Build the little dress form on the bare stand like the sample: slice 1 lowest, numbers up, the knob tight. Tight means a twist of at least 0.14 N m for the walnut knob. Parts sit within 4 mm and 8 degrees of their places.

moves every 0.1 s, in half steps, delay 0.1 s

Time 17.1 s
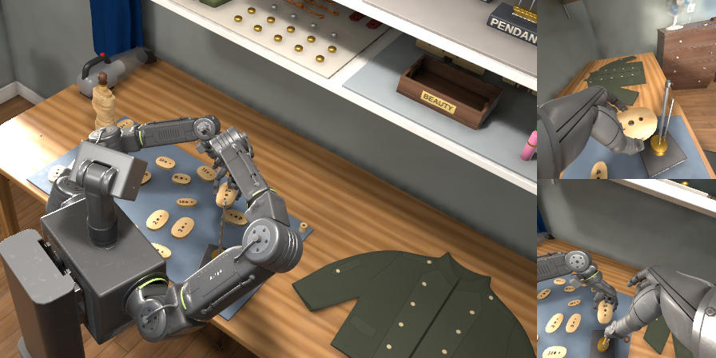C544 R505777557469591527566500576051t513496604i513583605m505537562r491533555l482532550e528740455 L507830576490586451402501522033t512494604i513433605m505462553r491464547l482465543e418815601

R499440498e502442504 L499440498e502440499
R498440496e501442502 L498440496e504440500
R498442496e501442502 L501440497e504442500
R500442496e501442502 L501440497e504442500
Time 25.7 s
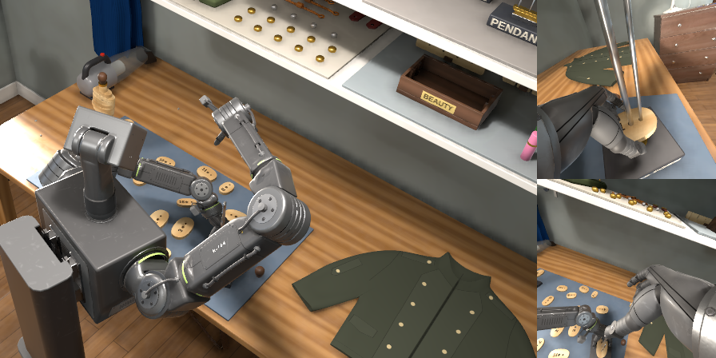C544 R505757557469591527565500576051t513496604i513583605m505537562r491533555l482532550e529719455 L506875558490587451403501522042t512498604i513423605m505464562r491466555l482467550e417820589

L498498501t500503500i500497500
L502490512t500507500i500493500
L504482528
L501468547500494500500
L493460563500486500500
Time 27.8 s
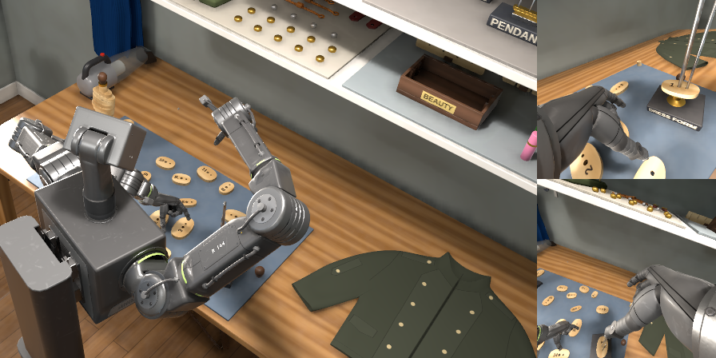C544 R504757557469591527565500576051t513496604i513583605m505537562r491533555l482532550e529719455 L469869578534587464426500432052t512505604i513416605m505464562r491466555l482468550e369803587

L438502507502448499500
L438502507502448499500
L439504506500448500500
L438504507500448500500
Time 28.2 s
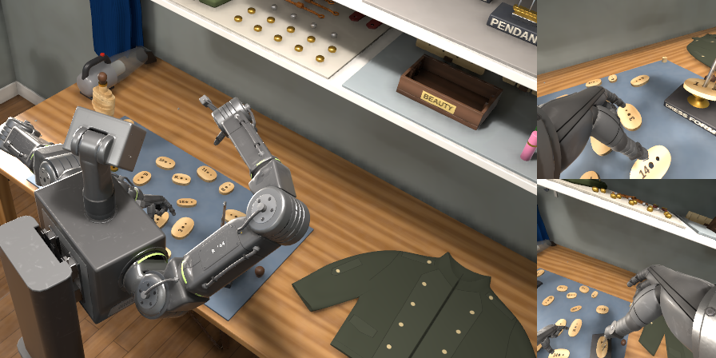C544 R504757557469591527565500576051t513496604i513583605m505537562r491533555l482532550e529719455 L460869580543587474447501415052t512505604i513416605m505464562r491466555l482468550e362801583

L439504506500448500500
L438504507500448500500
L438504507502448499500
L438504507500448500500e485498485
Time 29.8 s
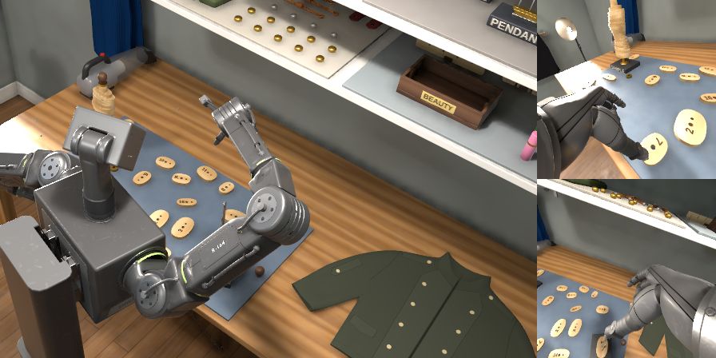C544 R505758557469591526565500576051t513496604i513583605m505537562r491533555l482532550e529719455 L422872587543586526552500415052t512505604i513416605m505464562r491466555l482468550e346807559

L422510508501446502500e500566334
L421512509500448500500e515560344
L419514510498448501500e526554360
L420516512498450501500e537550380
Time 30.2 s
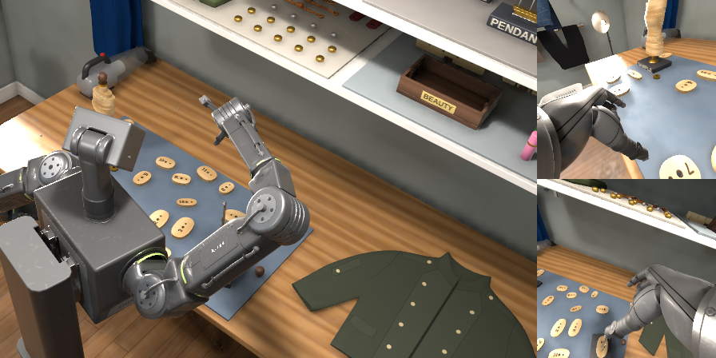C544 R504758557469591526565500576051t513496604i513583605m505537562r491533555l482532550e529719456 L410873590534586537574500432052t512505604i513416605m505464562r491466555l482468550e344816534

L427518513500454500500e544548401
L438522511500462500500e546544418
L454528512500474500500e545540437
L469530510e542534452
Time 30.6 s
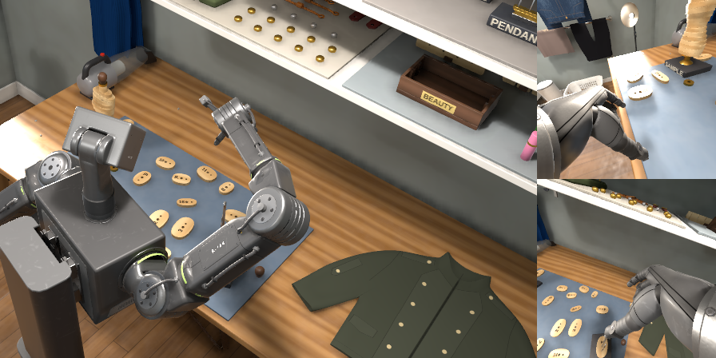C544 R505757557469591527565500576051t513496604i513583605m505537562r491533555l482532550e529719456 L398876593525586544587500451052t512505604i513416605m505464562r491466555l482468550e349823517

L482524510e531526469
hold
hold
hold
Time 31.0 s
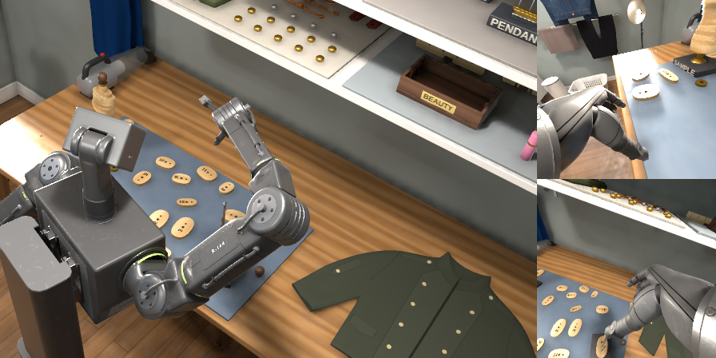C544 R505758557469591527565500576051t513496604i513583605m505537562r491533555l482532550e529719456 L395879594523586545589500455052t512505604i513416605m505464562r491466555l482468550e354827511

hold
hold
B502498500
B509491500
B518481500
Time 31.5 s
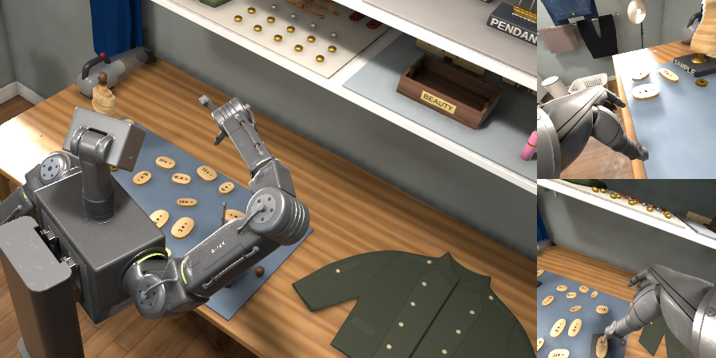C544 R505757557469591527565500576051t513496604i513583605m505537562r491533555l482532550e529719456 L396879594523586545589500455052t512505604i513416605m505464562r491466555l482468550e355828511

L507498496 B528472500
B536464500
B542458500
B545455500
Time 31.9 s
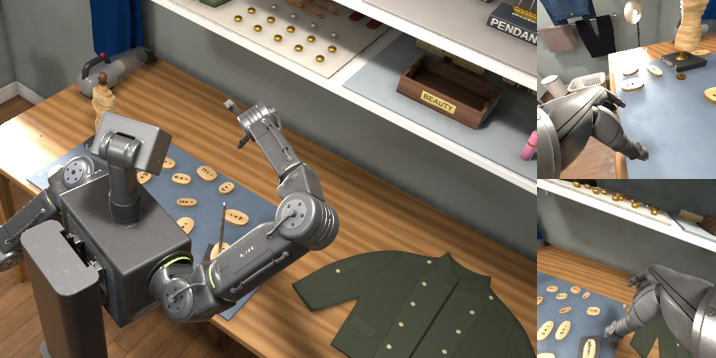C544 R522757555469591527566500576051t513496604i513583605m505537562r491533555l482532550e544719454 L413879592523586545589500455052t512505604i513416605m505464562r491466555l482468550e370828509

B545454500
B543456500
B539460501
B533467500
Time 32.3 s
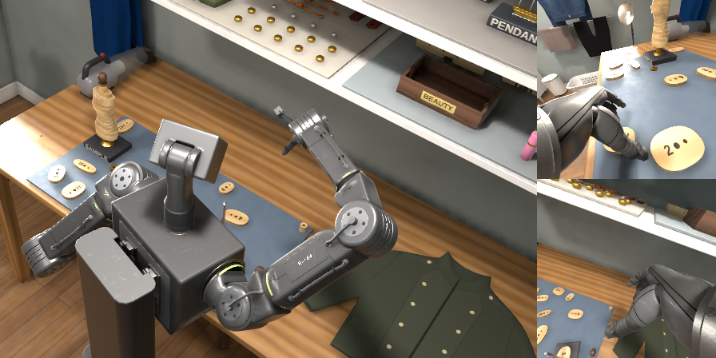C544 R549758553469591527565500576051t513496604i513583605m505537562r491533555l482532550e570719452 L440879590523586545589500455052t512505604i513416605m505464562r491466555l482468550e396828507

B525475500
B515485500
hold
hold
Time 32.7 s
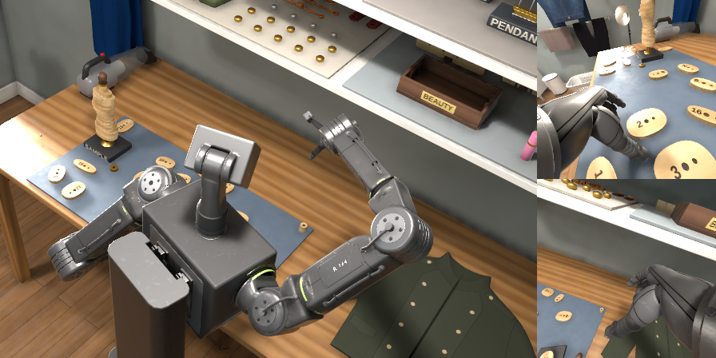C544 R563758551469591527565500576051t513496604i513583605m505537562r491533555l482532550e585719450 L453879589522586545589500455052t512505604i513416605m505464562r491466555l482468550e411827506

hold
hold
hold
hold
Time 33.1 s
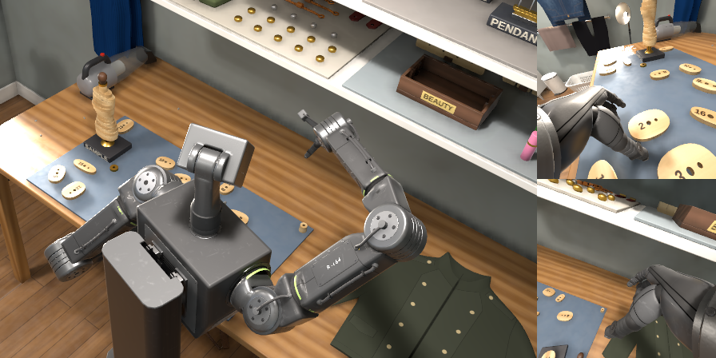C544 R560757552469591527565500576051t513496604i513583605m505537562r491533555l482532550e586719451 L451879589523586545589500455052t512505604i513416605m505464562r491466555l482468550e411828506

hold
hold
hold
hold
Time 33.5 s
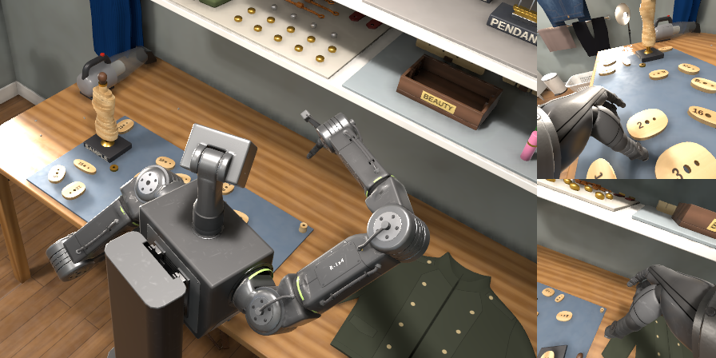C544 R561757552469591527565500576051t513496604i513583605m505537562r491533555l482532550e586719451 L452879589523586545589500455052t512505604i513416605m505464562r491466555l482468550e411828506

hold
L501502506t500499500i500501500e507508501
L501508515t500496501i500504501e516516500
L503518530t500488502i500511502m500500498r500500498l500499498e531530503
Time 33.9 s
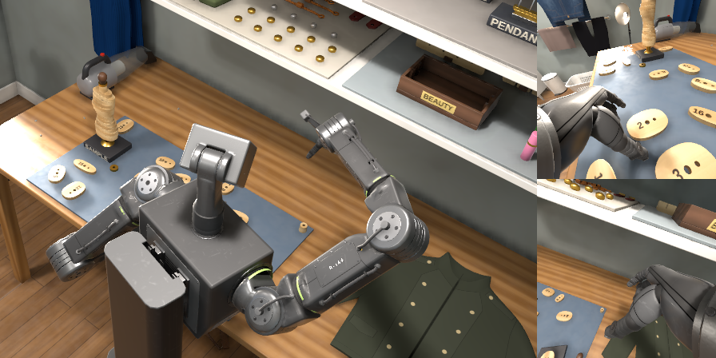C544 R561758552469591527565500576051t513496604i513583605m505537562r491533555l482532550e586719451 L452880590523586545589500455051t512504604i513417605m505464562r491466555l482468550e411828506

L504526541t500497501i500503501m500499500r500501500l500499500e542540509
L505534543t500491501i500508501m500500499r500500499l500500499e541540516
L505540538t501485500i501515500m500500497r500500498l500500498
L503540526t501480499i501520499m500500497
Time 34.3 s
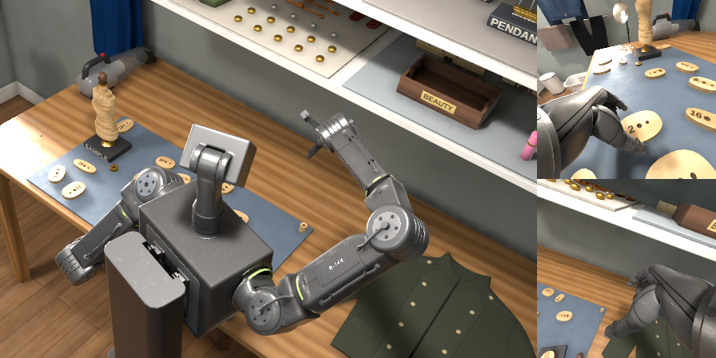C544 R561757552469591527565500576051t513496604i513583605m505537562r491533555l482532550e586719451 L453884596523586545589500455038t512496606i513426607m505463561r491466554l482467549e416833507

L500538513t500510498i500490498m500500502r500500502l500500501
L500530504t499511498i499488498
L499524498t498507499i499492499
L496524502498498501500
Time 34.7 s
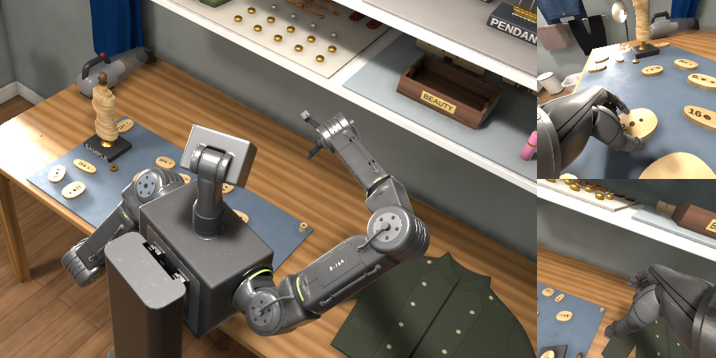C544 R562757551469591527565500576051t513496604i513583605m505537562r491533555l482532550e586719451 L454888598523586546589501455033t513495605i515433606m505463562r491466555l482467550e420836509

L496524502t500496500i498498500
L497516504i498503500
hold
Li497503500
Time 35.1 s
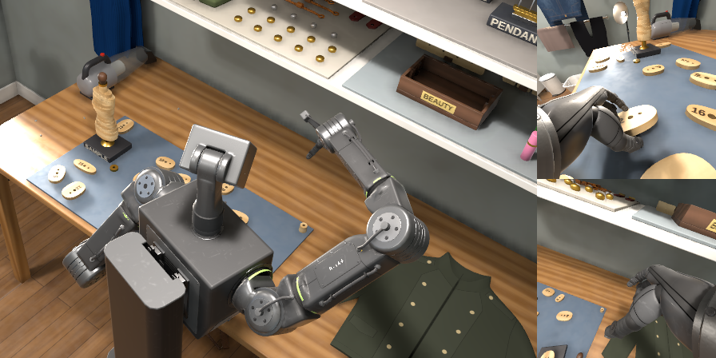C544 R561757551469591527565500576051t513496604i513583605m505537562r491533555l482532550e586719451 L453889598521586546590502456032t513491605i515429605m505463562r491466556l482467550e420837509

hold
hold
Li496504501
Lt500504500i496500501
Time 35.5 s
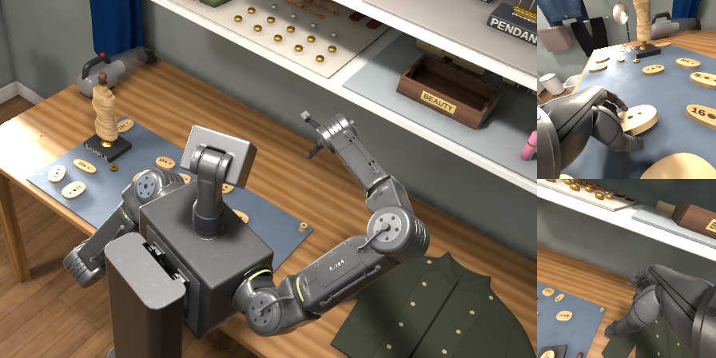C544 R561757551469591527565500576051t513496604i513583605m505537562r491533555l482532550e586719451 L453889598521586546590502456031t513490605i514429605m505463562r491466556l482467550e421837509

L502510499t500509500i496494501
L502508499t500511500i496490500
L501500502i498492499
Lt500507499i502496499
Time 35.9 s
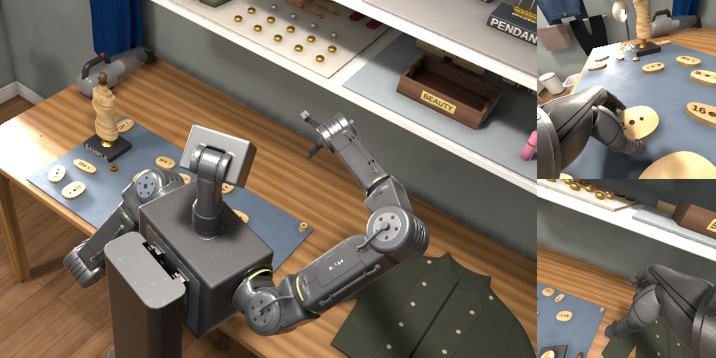C544 R561758552469591527565500576051t513496604i513583605m505537562r491533555l482532550e586719451 L453890598522587545590501455043t513498605i510420606m505463562r491466556l482467550e421837509

L499494498
L498494496t500501500i502500500
hold
hold
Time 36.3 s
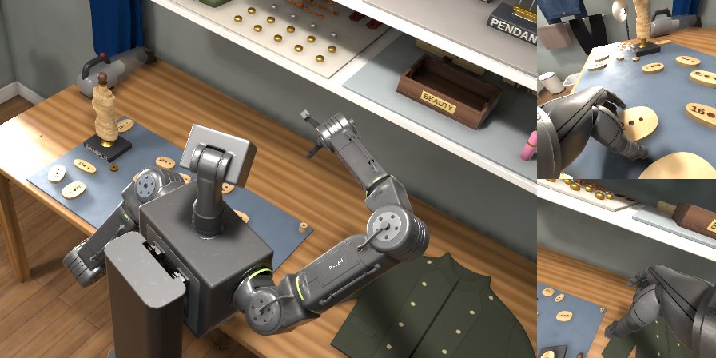C544 R561757552469591527565500576051t513496604i513583605m505537562r491533555l482532550e586719451 L453890598522587545590500456049t513503604i512418605m505463562r491466556l482467550e420837509

L499496498
L499494498
L499486498
L500478496e488490502
L498468483499502498500e482484492
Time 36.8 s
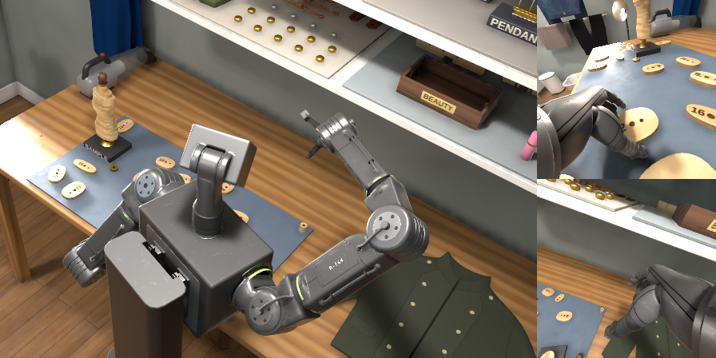C544 R561757552469591527565500576051t513496604i513583605m505537562r491533555l482532550e586719451 L453889598522587545590500456049t513503605i512418605m505463562r491466556l482467550e420836509

L496462468e480478479
L495464453496500497500e480474463
L494470447
L495478450
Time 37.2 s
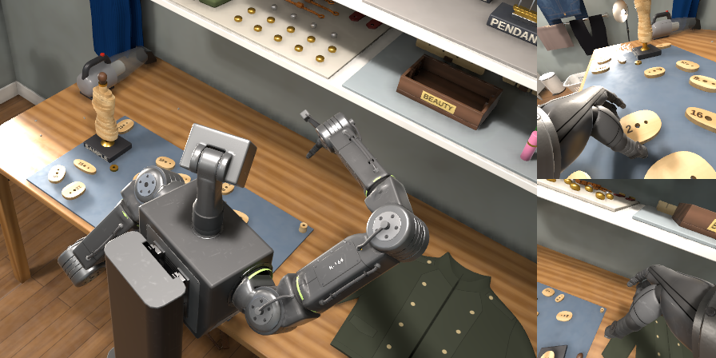C544 R561758552469591526565500576051t513496604i513583605m505537562r491533555l482532550e586719451 L453884595523587544589499455049t513503605i512418605m505463562r491466556l482467550e417834506

L495486462
L498492476
L498496488
hold
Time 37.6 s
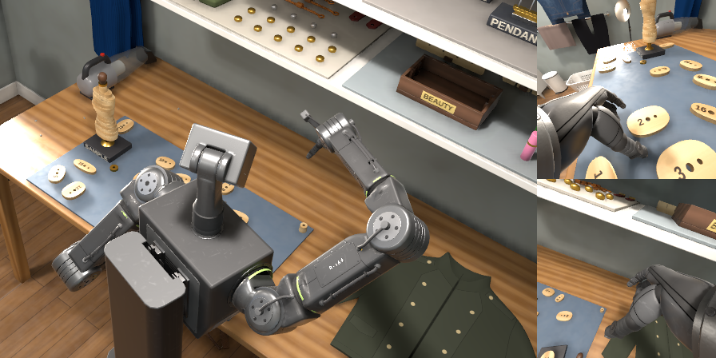C544 R561757552469591527565500576051t513496604i513583605m505537562r491533555l482532550e586719451 L452881588523587543590498455049t513503605i512418605m505463562r491466556l482467550e416830501

hold
L499498498
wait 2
L501502506500502500500
L501506515
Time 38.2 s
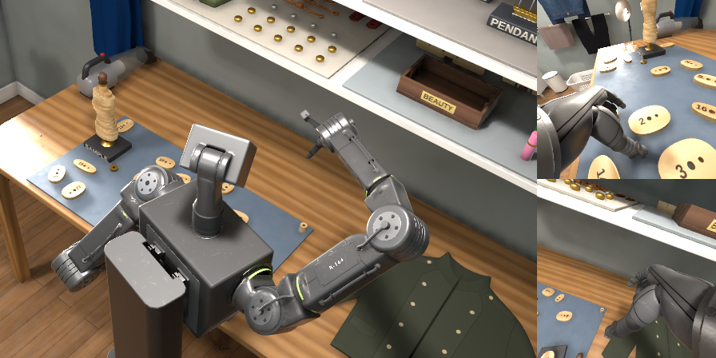C544 R561757552469591527565500576051t513496604i513583605m505537562r491533555l482532550e586719451 L452881588523587543590498455049t513503605i512418605m505463562r491466556l482467550e416830500

L504512532503504501500
L504518545503506501500
L505526550e504520545
L504532545e508520544
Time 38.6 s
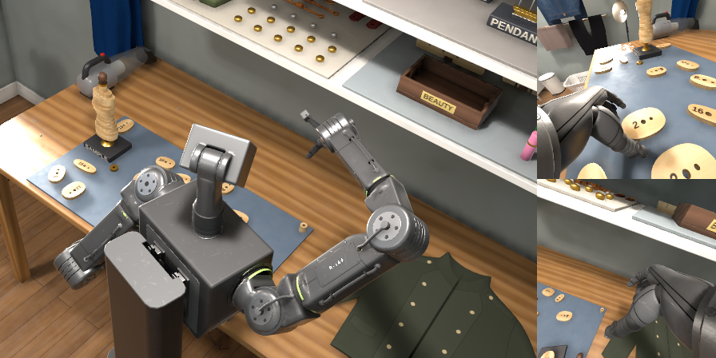C544 R561757552469591527565500576051t513496604i513583605m505537562r491533555l482532550e586719451 L452883593524587544588499453049t513503605i512418605m505463562r491466556l482467550e417832503

L503536530e510516531
L502534517e511512517
L501528506e509508509
L500522500
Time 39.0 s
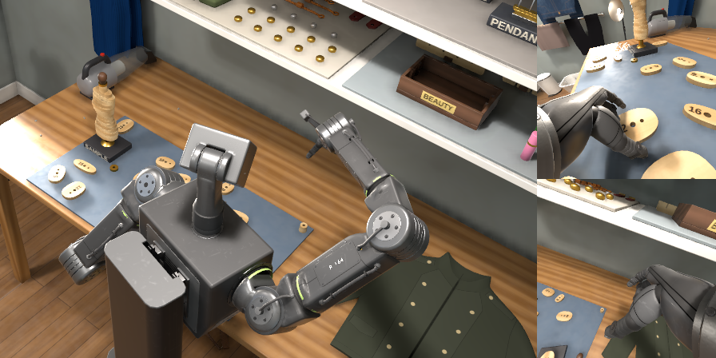C544 R561757552469591527565500576051t513496604i513583605m505537562r491533555l482532550e586719451 L453889598524587544588499453049t513503605i512418605m505463562r491466556l482467550e418835509

hold
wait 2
Lt500498500i500504500
Lt500492500i500509500
Lt500489500i500513500
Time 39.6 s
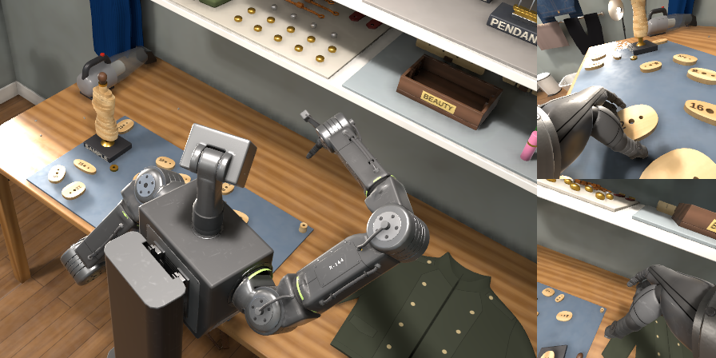C544 R561757552469591527565500576051t513496604i513583605m505537562r491533555l482532550e586719451 L453891598524587544588499453049t513502605i513418605m505463562r491466556l482467550e419835509

Lt499490500i500507501
Lt499496500i500507501
Lt499497500i500505500
Lt499497500i500504500
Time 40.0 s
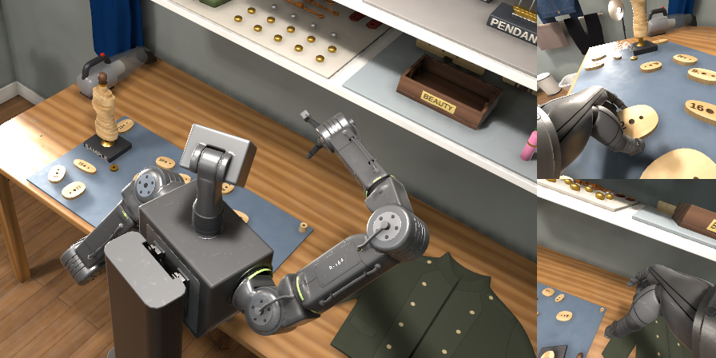C544 R561757552469591527565500576051t513496604i513583605m505537562r491533555l482532550e586719451 L453891598524587544588499453036t513494605i513426605m505463562r491466556l482467550e419835509

Lt499502500i499500500
Lt499493500i500508500m500500499r500500499
Lt500484499i501517499m500500497r500500497l501500498
Lt501477497i502524497
Lm500500497
Lt500477496i501524496m500500497r500500498l501500498
Lt500477496r500500498
Lm500500497r500500498l500500498
Lr500500498l500500498
L499502498500500500500
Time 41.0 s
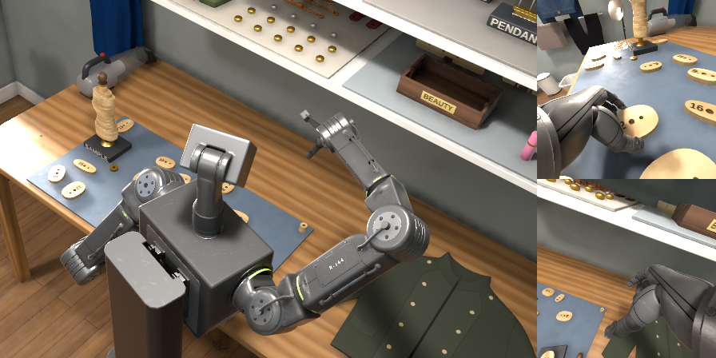C544 R561757552469591527565500576051t513496604i513583605m505537562r491533555l482532550e586719451 L453891598524587544588499453033t513492605i513428605m505463556r492466551l482467546e419835509

L499500498t501481498i502521498m500500498r500500498l500500498
L500486500t500482498i501519498m500500498r500499498l500499498
L502466504500502500500t500483498i501518498
L510442522500510500500t500484498i501517498m500499498r500499499
L521424543500522500500t501484498r500499499l500499499e468482550
